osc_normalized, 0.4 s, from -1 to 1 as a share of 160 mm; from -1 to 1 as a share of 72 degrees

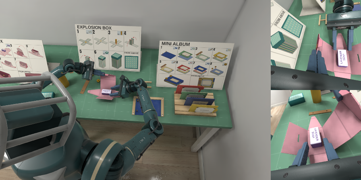R 482 46 30, -28 82 -50, 95 32 0, 39. L 532 131 108, 47 -63 -62, -88 -28 -38, 0. Base. Camera -4 -377 1056, 46 24 -85, 43 -90 -3

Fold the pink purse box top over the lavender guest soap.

[0.064, -0.185, 0.000, 0.000, 0.000, 0.000, 0.28, 0.000, 0.000, 0.000, 0.000, 0.000, 0.000, 1.00, 0.000, 0.000, 0.000]
